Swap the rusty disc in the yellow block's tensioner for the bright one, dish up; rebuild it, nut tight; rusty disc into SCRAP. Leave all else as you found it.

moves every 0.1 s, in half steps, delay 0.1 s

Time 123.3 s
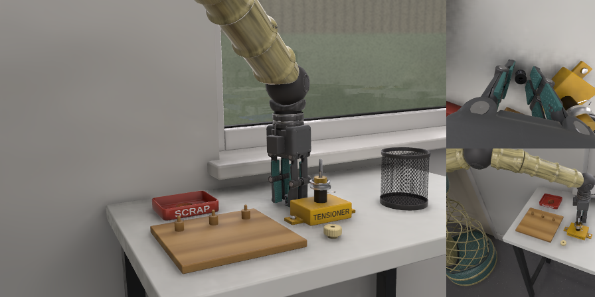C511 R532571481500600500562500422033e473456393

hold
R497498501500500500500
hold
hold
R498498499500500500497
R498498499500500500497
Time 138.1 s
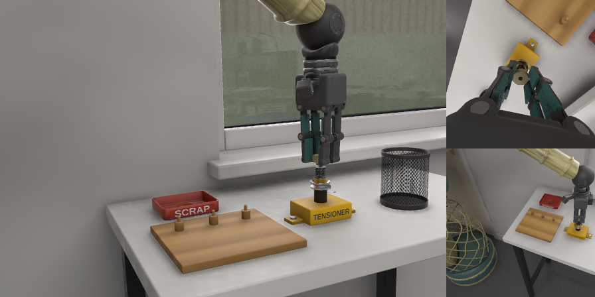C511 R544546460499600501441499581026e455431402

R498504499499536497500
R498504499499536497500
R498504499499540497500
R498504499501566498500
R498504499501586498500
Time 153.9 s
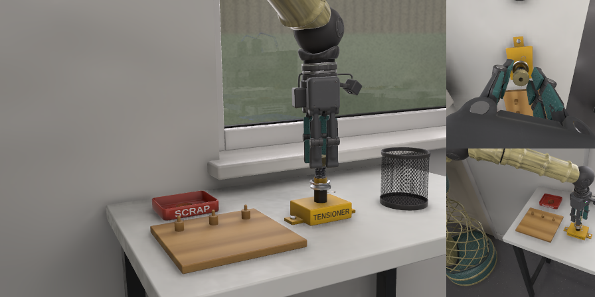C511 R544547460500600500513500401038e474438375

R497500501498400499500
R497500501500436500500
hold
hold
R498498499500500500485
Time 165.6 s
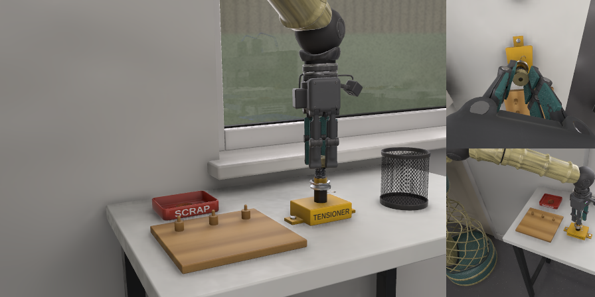C511 R544547460500600500498500400026e473438377

R498500499501536498500
R498500499503536499500
R498500499503540499500
R498500499501564496500
R498500499501586496500
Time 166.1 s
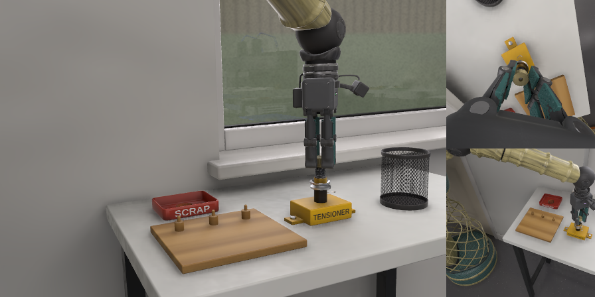C511 R544547460499600499462499407026e471436380

R497500501503576497500
R498500499501552496500
R498498499501538496500
R498498499501534498500
R498498499501534498500
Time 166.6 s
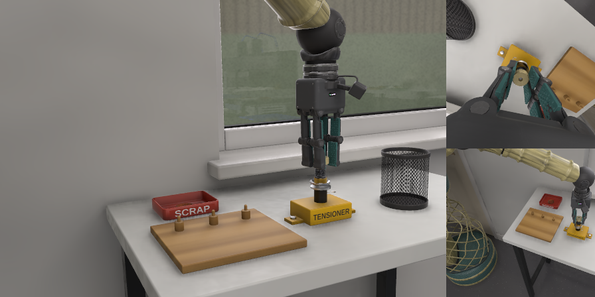C511 R544547460499600500417499444026e467434386

R498498499501540496500
R498498499501566496500
R498500499501592496500
R498498499501604496500
R498498499501608496500
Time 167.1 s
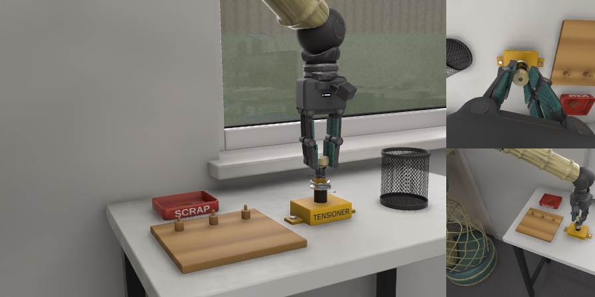C511 R544548460499600500400499496026e463432392

R498498499501608498500
R498498499501608498500
R498498499501608498500
R498498499501602498500
R498498499501578498500
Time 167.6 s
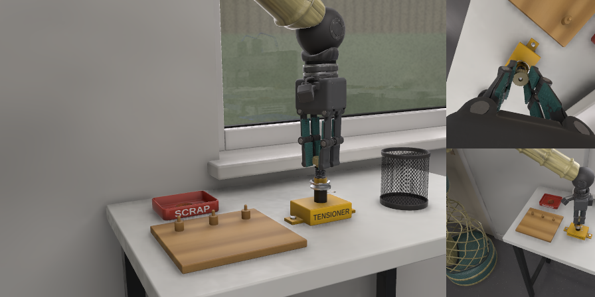C511 R544548460499600500443499582026e455431403

R498498499501550498500
R498498499499538497500
R498498499501536498500
R498498499501536498500
R498498499501540498500
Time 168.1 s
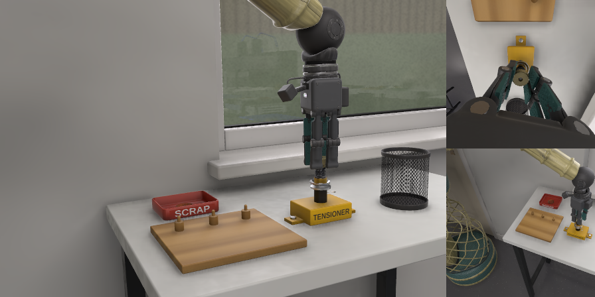C511 R544548460499600500492500600026e451432409

R498498499501564498500
R498498499501586498500
R498498499501576498500
R498498499501552498500
R498498499501538496500
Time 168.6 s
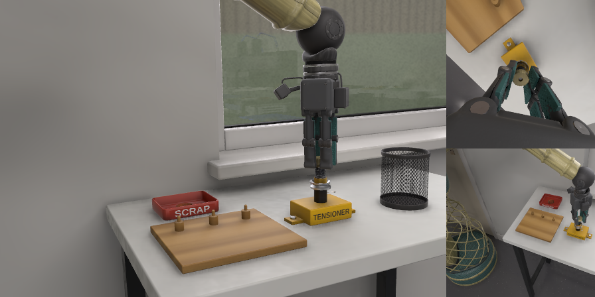C511 R544548460499600500545501589026e447435415

R498498499501534496500
R498498499501534498500
R498498499501540496500
R498498499501566496500
R498498499501592496500
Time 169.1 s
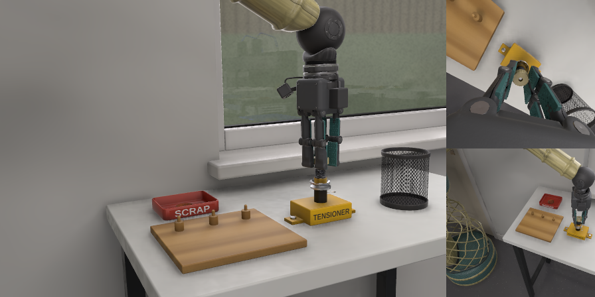C511 R544548460499600500574501568026e444437418

R498498499501606496500
R498498499500470500500
hold
hold
hold
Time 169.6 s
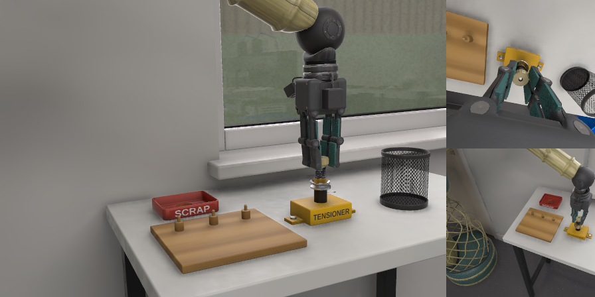C511 R544548460499600500591501542026e443438421

hold
R497498501500528500500
R498498499500556500500
R497498501501560498500
R498498499501550498500
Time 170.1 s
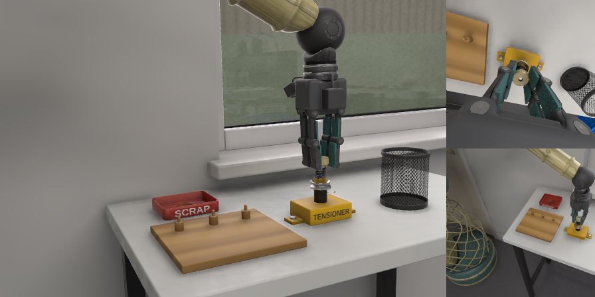C511 R544548460499600500596501530026e442438422

R498498499501532498500
hold
hold
R498498499498504499524
hold
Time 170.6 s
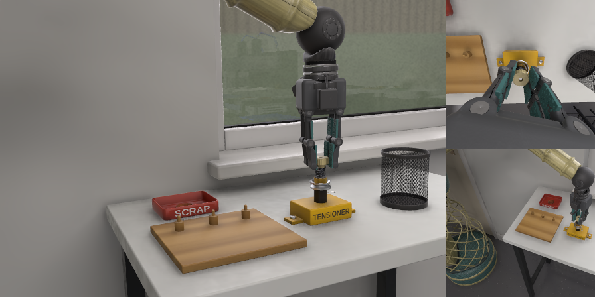C511 R544548460499600500600501508026e441440423

hold
hold
R498496499
R498488499
R498476499
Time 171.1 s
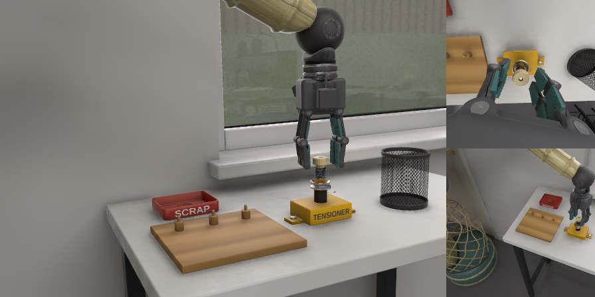C511 R544548460499600499600501507050e441440424

R497460501
R497446501
R498440499
R498440499
R498450499e488482498
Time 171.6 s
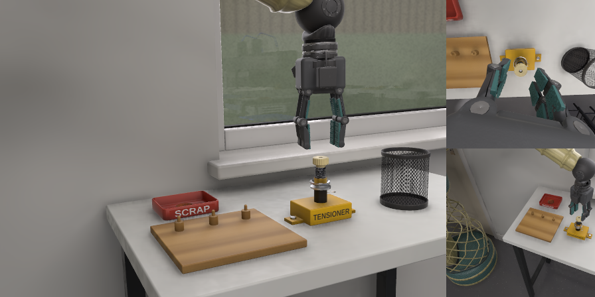C511 R544537460500600500600500507050e439434422

R500464500
R499482502
hold
hold
R497498501
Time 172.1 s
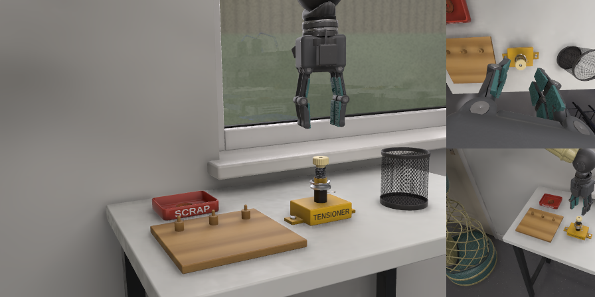C511 R544529460499600499600501507050e437431422

hold
hold
R497498501
hold
hold
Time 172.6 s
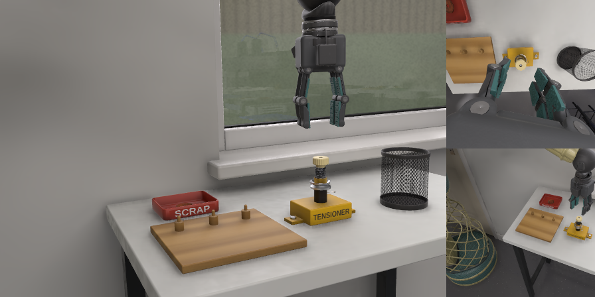C511 R544529460499600499600501507050e437431422

hold
hold
hold
hold
hold
